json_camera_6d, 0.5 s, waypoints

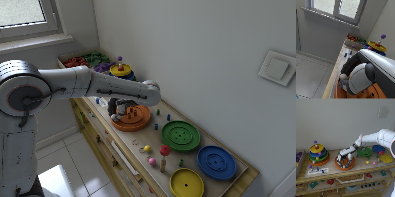R -172 85 884, -37 75 55, -48 -66 57, 21, tips 21 44 176, 34 85 178, 9 87 178, -14 60 81, -31 59 73. Base. Camera 663, 2 -79 -61
{"arm": {"position": [-0.172, 0.085, 0.884], "rotation": [-0.791, 0.051, -0.609, -0.483, -0.663, 0.571], "gripper": 0.021, "thumb": [0.021, 0.044, 0.176], "index": [0.034, 0.085, 0.178], "middle": [0.009, 0.087, 0.178], "ring": [-0.014, 0.060, 0.081], "little": [-0.031, 0.059, 0.073]}, "base": [0.000, 0.000, 0.000]}

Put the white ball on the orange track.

{"arm": {"position": [-0.172, 0.061, 0.876], "rotation": [-0.845, -0.010, -0.535, -0.380, -0.692, 0.614], "gripper": 0.006, "thumb": [0.022, 0.049, 0.175], "index": [0.033, 0.083, 0.177], "middle": [0.009, 0.083, 0.176], "ring": [-0.015, 0.060, 0.081], "little": [-0.030, 0.059, 0.073]}, "base": [0.000, 0.000, 0.000]}
